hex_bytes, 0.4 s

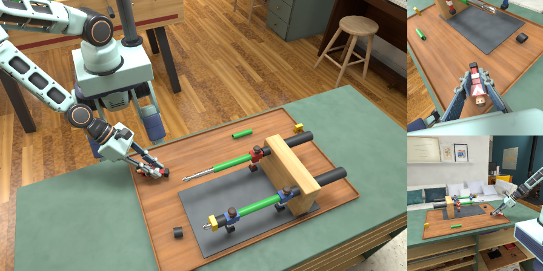R -167 745 516, 66 74 -13, -13 -6 -99, 22. Base. Camera 1592, -1 75 66, 100 2 0

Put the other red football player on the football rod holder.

8B087F78873A76F4C2E8C800800800
